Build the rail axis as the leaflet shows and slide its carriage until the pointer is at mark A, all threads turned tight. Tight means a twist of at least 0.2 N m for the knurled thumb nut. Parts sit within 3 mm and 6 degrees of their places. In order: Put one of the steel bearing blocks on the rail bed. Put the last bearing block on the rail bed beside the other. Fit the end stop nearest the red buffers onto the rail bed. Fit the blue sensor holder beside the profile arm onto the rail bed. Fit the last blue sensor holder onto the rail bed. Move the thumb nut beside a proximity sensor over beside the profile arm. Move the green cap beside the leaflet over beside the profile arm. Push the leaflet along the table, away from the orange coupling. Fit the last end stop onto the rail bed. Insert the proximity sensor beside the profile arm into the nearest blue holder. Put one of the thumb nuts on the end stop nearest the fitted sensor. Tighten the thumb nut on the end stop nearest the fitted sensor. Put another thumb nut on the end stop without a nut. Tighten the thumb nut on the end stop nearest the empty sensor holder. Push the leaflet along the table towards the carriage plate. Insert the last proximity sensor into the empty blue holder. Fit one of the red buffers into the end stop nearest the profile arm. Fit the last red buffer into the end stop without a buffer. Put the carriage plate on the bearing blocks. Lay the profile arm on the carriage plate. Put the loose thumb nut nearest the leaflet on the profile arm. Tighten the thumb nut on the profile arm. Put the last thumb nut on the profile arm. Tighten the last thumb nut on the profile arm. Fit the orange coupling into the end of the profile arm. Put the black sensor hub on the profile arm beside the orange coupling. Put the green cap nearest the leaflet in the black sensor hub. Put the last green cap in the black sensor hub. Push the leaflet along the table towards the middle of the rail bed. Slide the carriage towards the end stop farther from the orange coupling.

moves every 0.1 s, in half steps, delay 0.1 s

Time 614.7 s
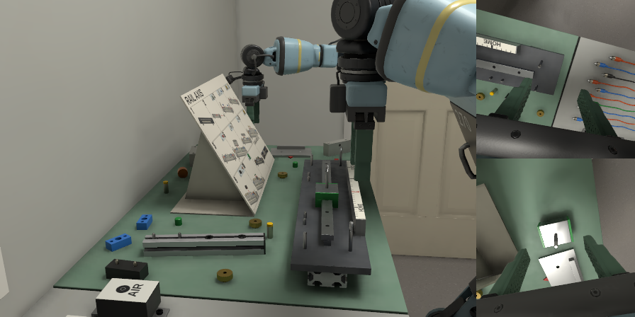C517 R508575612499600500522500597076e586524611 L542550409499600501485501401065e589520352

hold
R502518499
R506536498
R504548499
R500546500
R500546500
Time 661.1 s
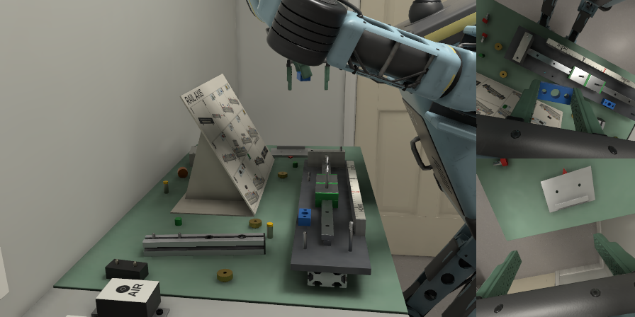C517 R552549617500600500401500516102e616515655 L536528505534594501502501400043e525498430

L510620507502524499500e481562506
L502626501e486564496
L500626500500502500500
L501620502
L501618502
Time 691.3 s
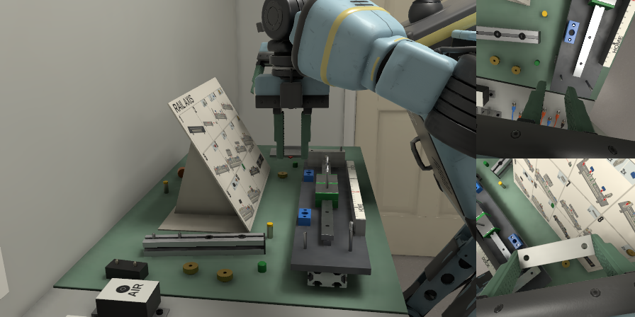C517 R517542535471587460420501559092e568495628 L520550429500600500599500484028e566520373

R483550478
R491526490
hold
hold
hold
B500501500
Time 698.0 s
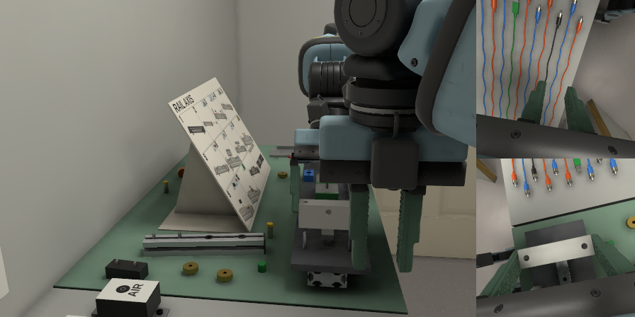C517 R533569417492587451401500517092e558511519 L531550342500600500599500484028e577521286

R500506500
R501504502
R500504506
R502508506
R500508500
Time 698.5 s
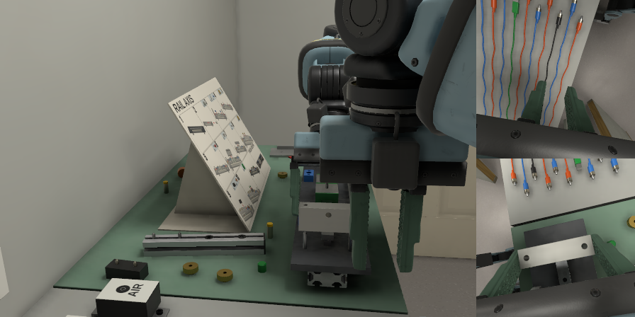C517 R533570418492586450401500517092e558512519 L531550342500600500599500484028e577521286

R500510500
R500510500500500500500
R500510500
R500508500
R500508500
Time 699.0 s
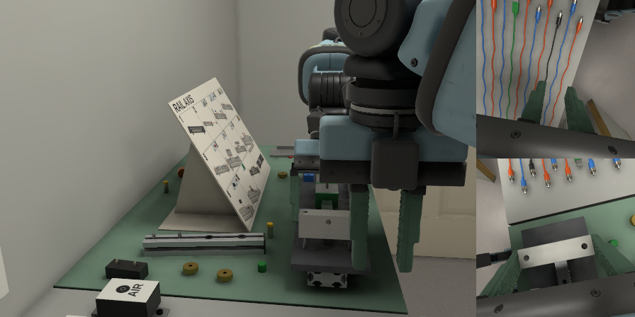C517 R533573418492586450401500517092e558514519 L531550342500600500599500484028e577521286

R500510500
R500510500
R500510500
R502510499
R502510499
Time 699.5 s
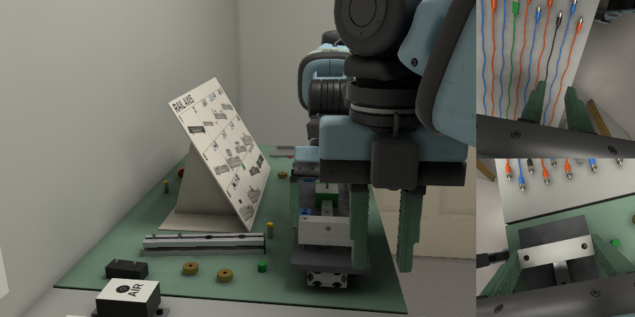C517 R533576418492586451401500517092e558515518 L531550342500600500599500484028e577521286

R500510500
R500510500
R500510500
R500506500
hold
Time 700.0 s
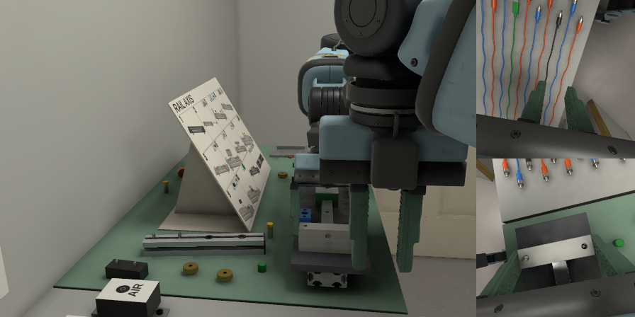C517 R533579418491586450401500517092e557517518 L531550342500600500599500484028e577521286

hold
R500500500
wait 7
R500500500500500500510
hold
hold
hold
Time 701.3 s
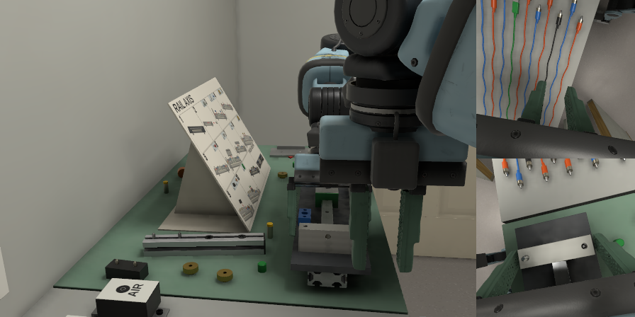C517 R533579418491586451401500517102e557517518 L531550342500600500599500484028e577521286

R500498500
R501484510
R504466522
R506444536
R505430546502500499460
R492448552508504498460
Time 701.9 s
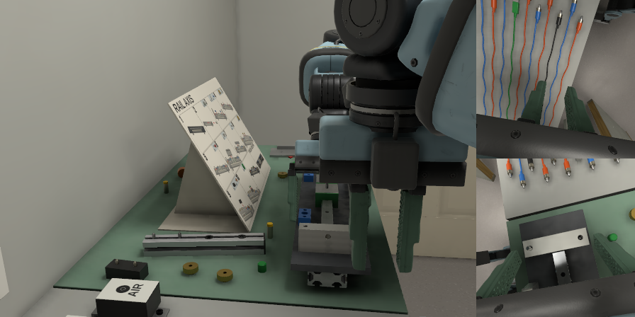C517 R534572422491586450402500517102e560514523 L531550342500600500599500484028e577521286

R477484557518508497460
R453520568531516493460
R436544581540520488460e491480478
R430554587544522485473
R430556589545524485500
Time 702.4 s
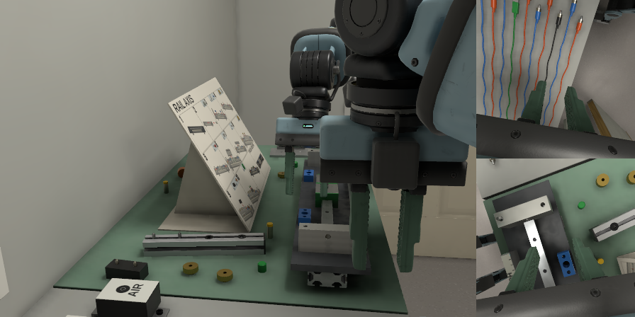C517 R525570439492595470404500528040e562508525 L531550342500600500599500484028e577521286

R444544573538518487500
R461530551526512490500
R479518527515508495500
hold
hold
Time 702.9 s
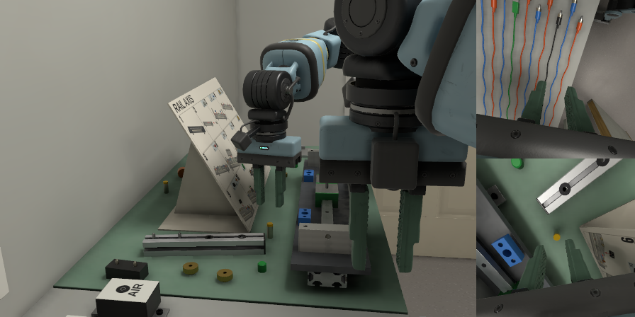C517 R512580456500600499409501542027e558509517 L530550342500600500599500484028e577521286

R500500500
hold
R500516500
R500534500
R502544501
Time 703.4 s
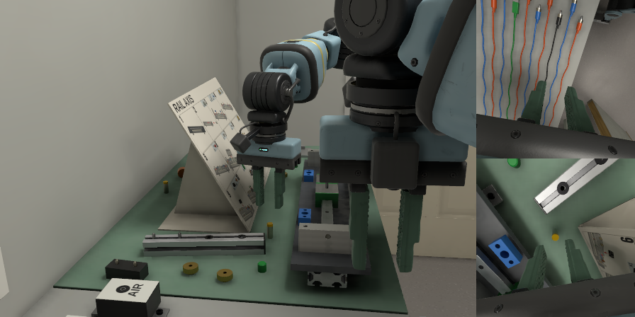C517 R512581456500600500409500542027e558509516 L531550342500600500599500484028e577521286

R500542500
R500538500
R500530500
R502518499
hold
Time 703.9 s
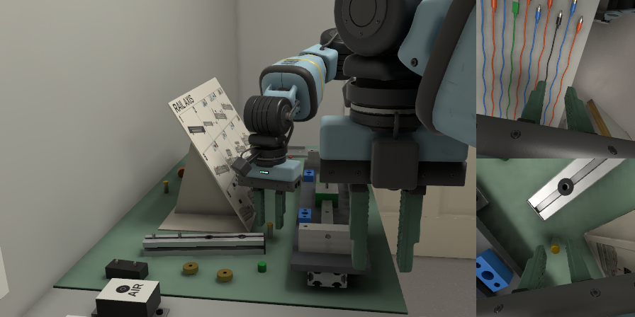C517 R512592456500600500409500542027e556515516 L531550342500600500599500484028e577521286

R500500500
R500500500500500500472
hold
hold
hold
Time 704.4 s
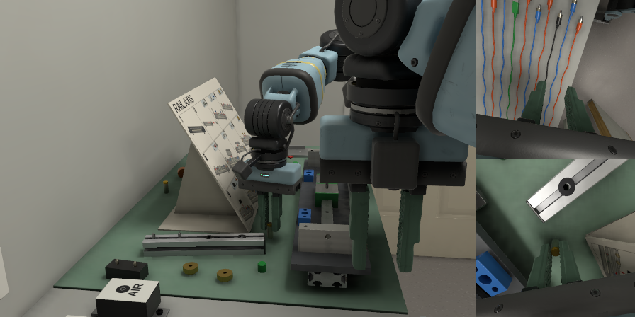C517 R512593456500600500409500542011e556515516 L531550342500600500599500484028e577521286

hold
hold
R507478496500496500500
R514454492500492500500
R523426485500488500500e512450505
R534414482500484500500
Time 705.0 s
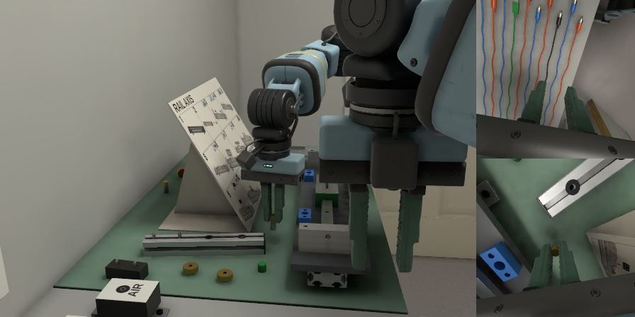C517 R515586455500600500408500538011e557513516 L531550342500600500599500484028e577521286

R541424476500480500500
R546454474500478500500
R546484474500478500500
R539502478499480498500
R525508486499488498500
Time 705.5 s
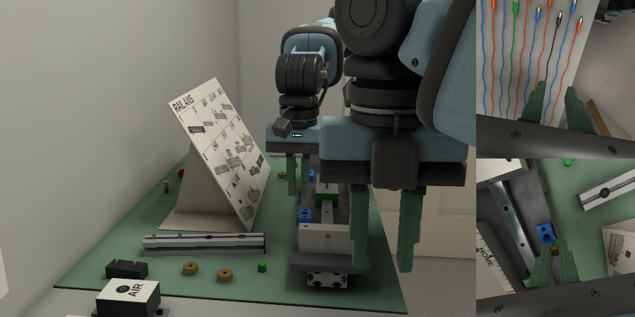C517 R526573448499600500402499520011e560503517 L531550342500600500599500484028e577521286

hold
hold
hold
hold
R498504499
R498506499
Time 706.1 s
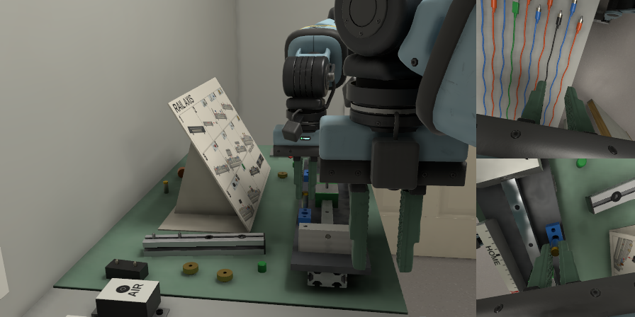C517 R528573447500600499401500517011e560503517 L531550342500600500599500484028e577521286

R500506500
R500506500
R500508500
R500510500
R500512500
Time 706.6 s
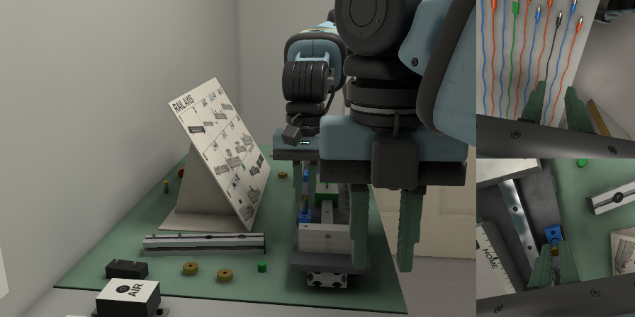C517 R528575447500600499401500517011e559504516 L531550342500600500599500484028e577521286

R500512500
R500510500
R500510500
R500512500
R500512500
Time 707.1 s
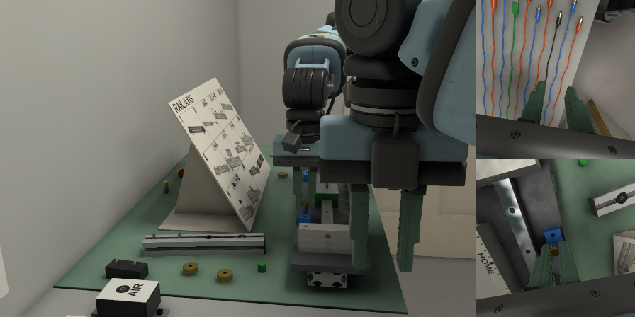C517 R528578447500600499401500517011e559506516 L531550342500600500599500484028e577521286

R500510500
R500508500
hold
hold
R500500500
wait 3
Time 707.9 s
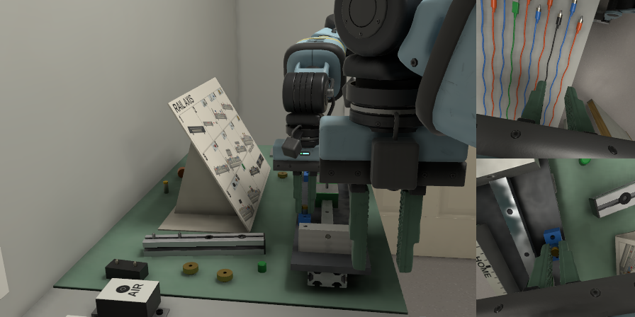C517 R528580447500600499401500517011e558507516 L531550342500600500599500484028e577521286

R500500500500500500511
hold
hold
hold
L501500502500500500515
R501482502 L492508517500494500500
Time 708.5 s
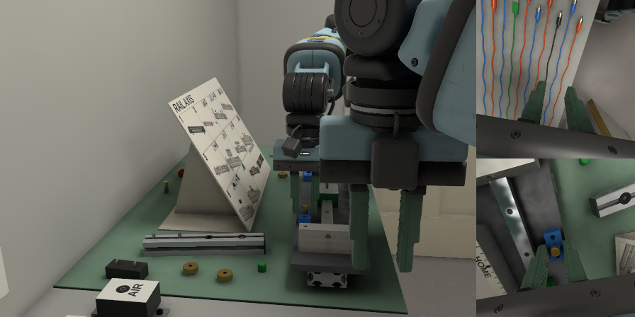C517 R528580447500600499401500517022e558507516 L531550342500600500599500484028e577521286

R501460504 L482516537500486500500
R506432521 L466528562500476500500
R516414541 L455540586500466500500
R526418567 L450546600500460500500
R537438591e561470578 L449546603501460502500
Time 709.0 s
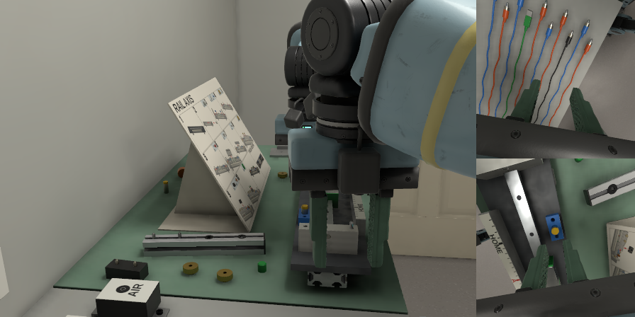C517 R530567452499600499401500517022e563501521 L524556355500600500600500501043e565521293

R546460605e573484591 L448546605501460502500
R549476611e580500593 L448546605500458500500
R548484613e584510588 L446548606500458500500
R548486613e591516582 L445548604501458502500
R550486613e597522576 L448548605501460502500
